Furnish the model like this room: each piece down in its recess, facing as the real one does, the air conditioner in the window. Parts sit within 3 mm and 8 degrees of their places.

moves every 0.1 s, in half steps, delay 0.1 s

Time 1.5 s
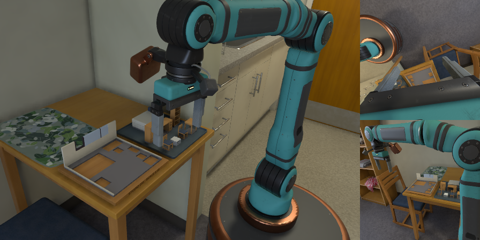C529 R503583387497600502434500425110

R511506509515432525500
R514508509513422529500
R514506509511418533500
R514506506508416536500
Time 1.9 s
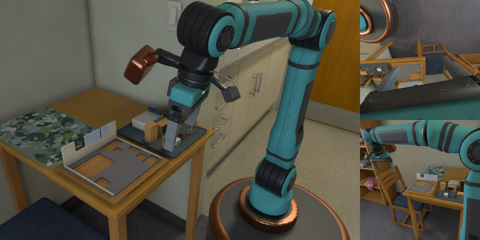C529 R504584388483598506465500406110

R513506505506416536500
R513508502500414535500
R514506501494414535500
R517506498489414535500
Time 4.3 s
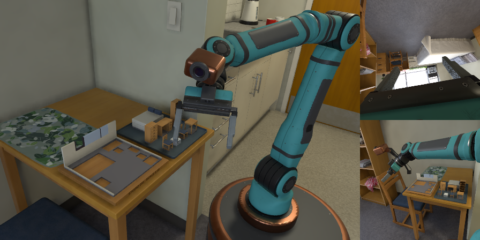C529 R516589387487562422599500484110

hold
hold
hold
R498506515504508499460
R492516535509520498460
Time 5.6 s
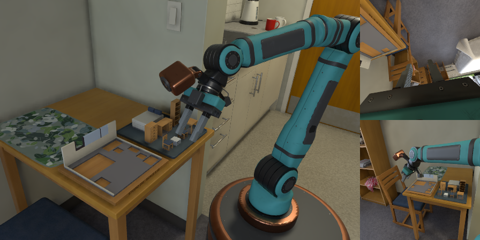C529 R507607423459583462566498425040

R474564633521576473500
R475566632520576471500
R478564629515576469500
R479564628511574468500
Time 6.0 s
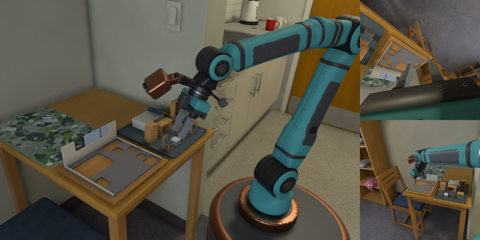C529 R503616442462591485534499406040

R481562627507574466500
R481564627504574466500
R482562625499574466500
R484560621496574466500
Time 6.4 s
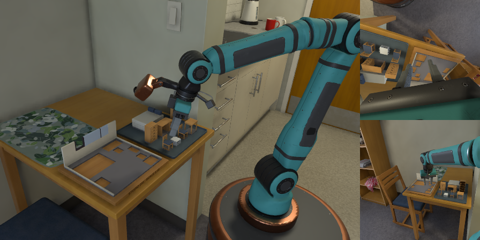C529 R499628466480598502486499401040

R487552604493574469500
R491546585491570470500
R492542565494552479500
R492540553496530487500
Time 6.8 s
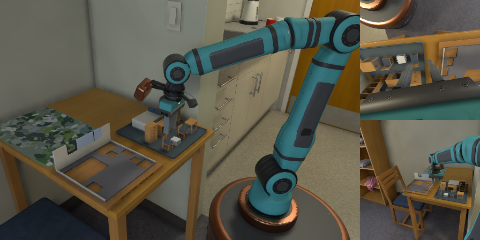C529 R496636480496600501451499413040

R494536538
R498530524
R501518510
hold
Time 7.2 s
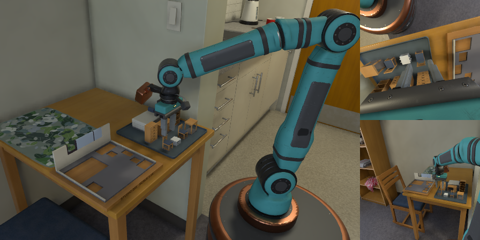C529 R495642486500600500444500417040

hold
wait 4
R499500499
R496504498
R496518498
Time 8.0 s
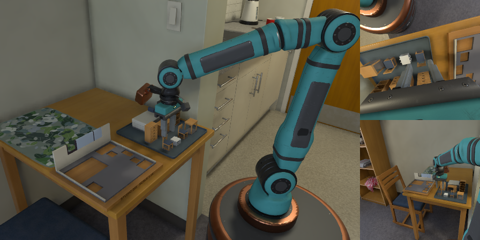C529 R495643486500600500444500417040

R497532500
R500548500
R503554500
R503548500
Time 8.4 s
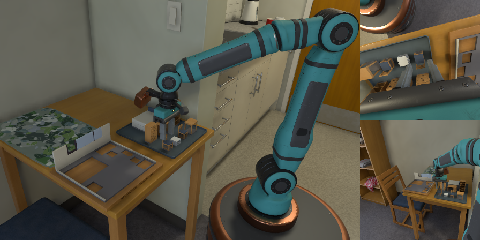C529 R494649486500600500444500417040

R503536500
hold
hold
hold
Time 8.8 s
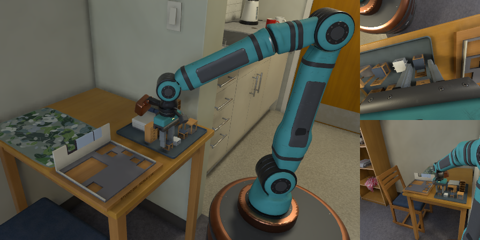C529 R494655486500600500444500417040

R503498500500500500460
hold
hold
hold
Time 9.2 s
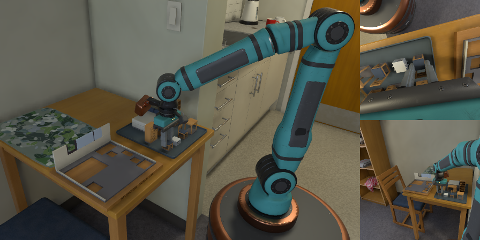C529 R494655486500600500444500417025

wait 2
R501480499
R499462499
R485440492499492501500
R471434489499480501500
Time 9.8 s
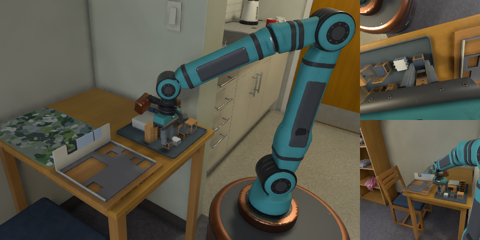C529 R494652486500600500444500417025

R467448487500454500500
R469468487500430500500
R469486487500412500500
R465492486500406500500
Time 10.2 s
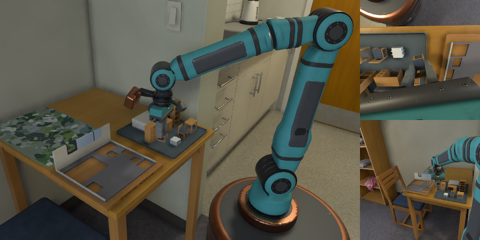C529 R489644484500600500469500405025

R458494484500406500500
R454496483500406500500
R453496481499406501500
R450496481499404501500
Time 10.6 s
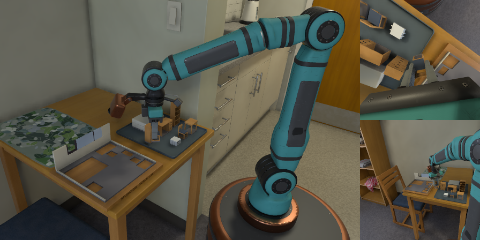C529 R481643482500600501524501403025

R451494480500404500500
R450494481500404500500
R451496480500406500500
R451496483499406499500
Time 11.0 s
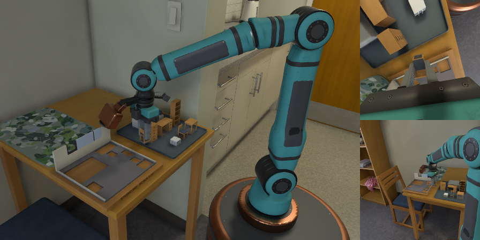C529 R471643478500600501577500436025

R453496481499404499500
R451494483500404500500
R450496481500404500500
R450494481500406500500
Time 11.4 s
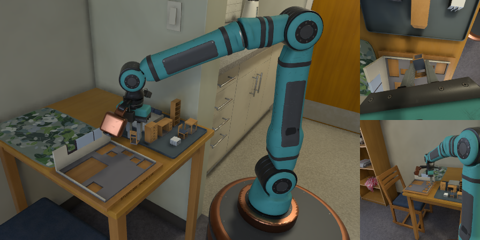C529 R463642475500600500599500487025

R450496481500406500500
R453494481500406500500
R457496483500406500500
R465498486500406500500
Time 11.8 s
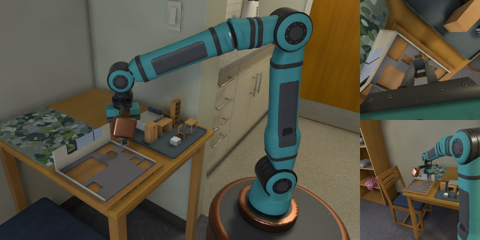C529 R455642472500600500594500535025

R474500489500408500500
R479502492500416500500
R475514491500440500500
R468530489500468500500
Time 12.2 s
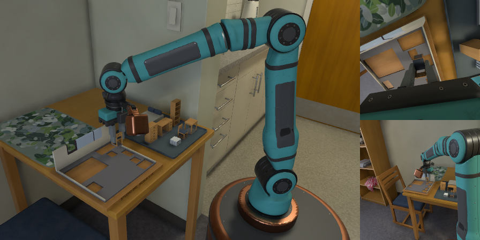C529 R450643470500600500561500580025

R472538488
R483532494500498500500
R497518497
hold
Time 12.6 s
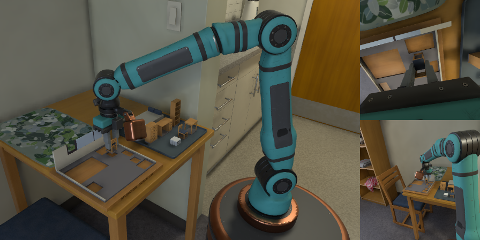C529 R446649468500600500557500582025

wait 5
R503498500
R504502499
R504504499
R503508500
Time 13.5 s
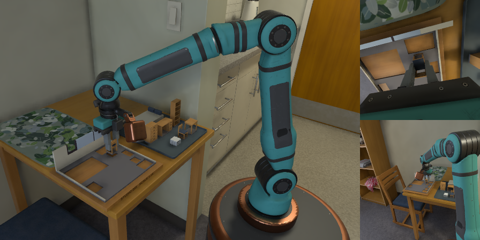C529 R446649468500600500557500582025

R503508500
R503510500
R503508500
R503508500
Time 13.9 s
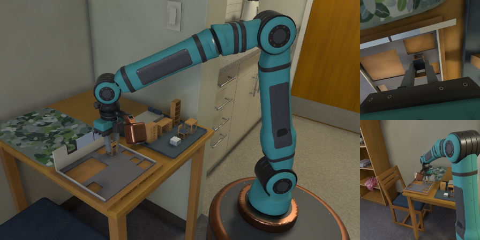C529 R446651468500600500557500582025

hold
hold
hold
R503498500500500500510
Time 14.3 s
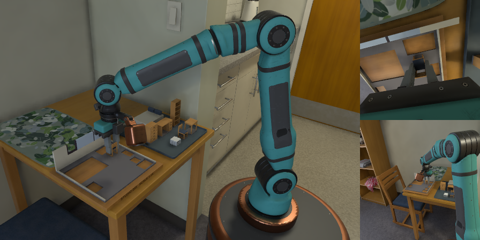C529 R446653468500600500557500582025

R503498500500500500509
hold
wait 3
R501480499
R501458499
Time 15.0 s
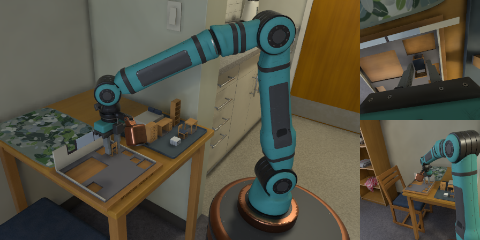C529 R446653468500600500557500582034

R501424499
R504398502
R512380508
R525380518500500500527
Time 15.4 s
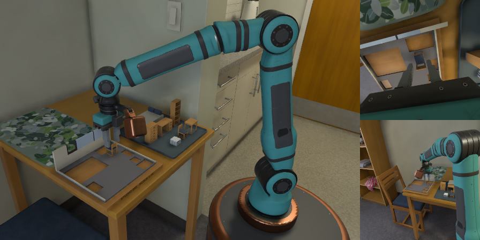C529 R446640468500600500557500582034

R555414539
R585458560
R607496575
R614514580
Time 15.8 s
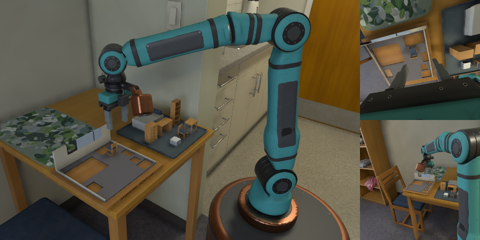C529 R455628475500600500557500582061

R614518580
R614522580
R614520580
R614522580
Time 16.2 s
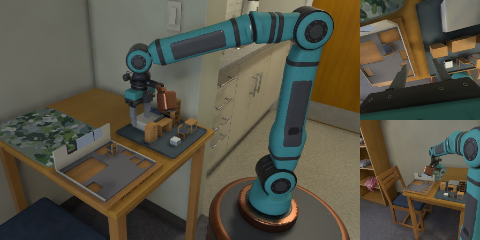C529 R472631487500600500557500582061

R614520580501498499500
R614522580
R614520580
R614520580
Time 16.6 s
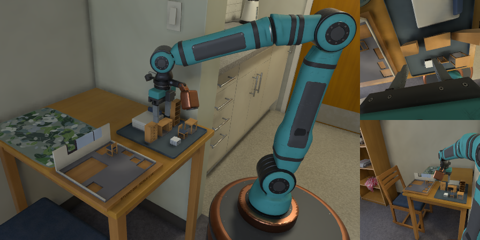C529 R493635502500600500556500583061

R609520576
R603520573
R587524561
R570526549
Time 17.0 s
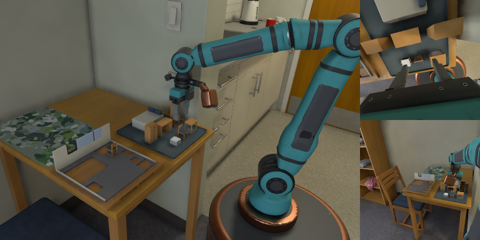C529 R509638514500600500556500583061

R545526532
R528524518
R512514508
hold
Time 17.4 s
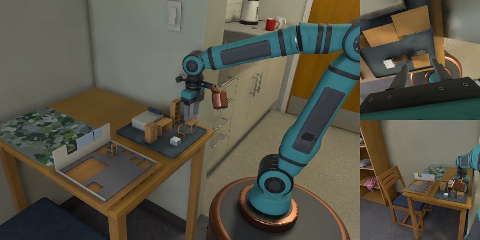C529 R519643520500600500556500583061

hold
hold
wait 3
R499510499
R499520499
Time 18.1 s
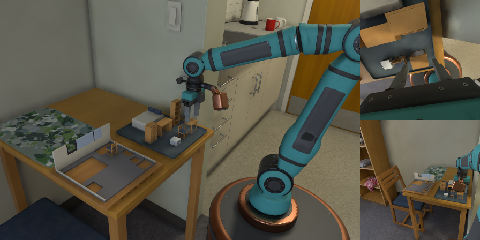C529 R519644521500600500556500583061

R499532499
R499534499
R501528499
R501522499
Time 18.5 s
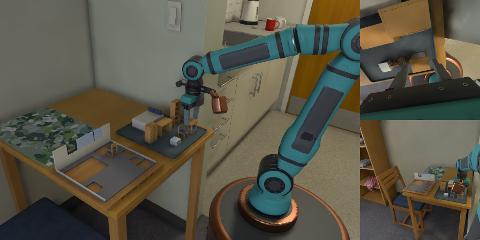C529 R519649521500600500556500583061

hold
hold
hold
R501498499500500500460
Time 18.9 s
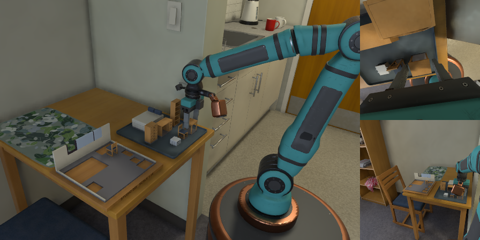C529 R519651521500600500556500583061

R501498499500500500460
R501498499500500500460
R501498499499500501490
R501498499499500501490
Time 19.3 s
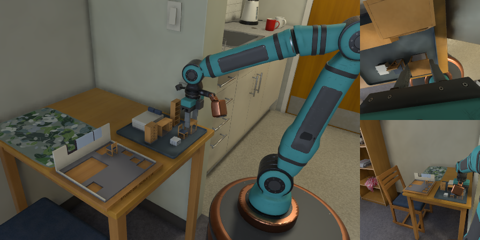C529 R519651521500600500556500583046

R501498499500500500490
hold
hold
hold
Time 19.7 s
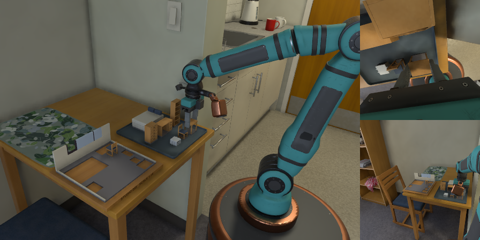C529 R519651521500600500556500583046

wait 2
R500482500
R500460500
R501424499
R500400494
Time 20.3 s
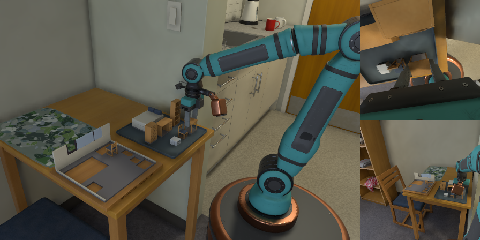C529 R518648521500600500556500583046

R487392474
R468404448
R447438419
R433470398
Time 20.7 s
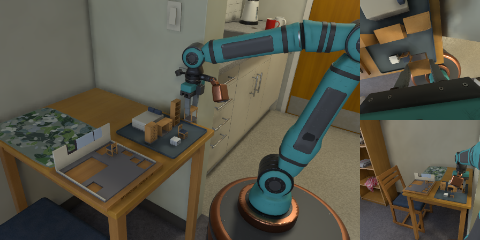C529 R517633517500600500556500583046

R427494385499500501500
R424502380
R423502378
R424502380
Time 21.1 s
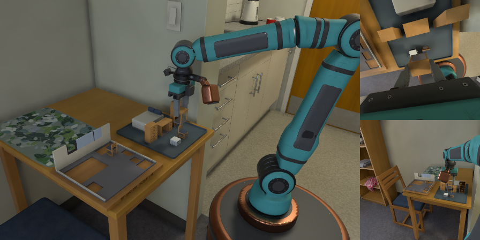C529 R503629497501600501556499583046

R423502381
R424504380
R424506380
R425514381499500501500
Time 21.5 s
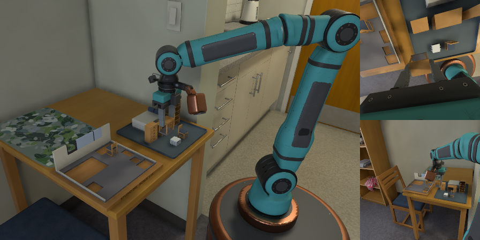C529 R492630480500600501556499583046

R432530391
R440548406
R457564430
R472568455
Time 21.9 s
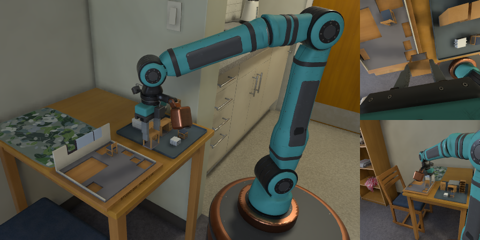C529 R480634461500600501556499583046

R488558478
R498542491
R500522497
hold
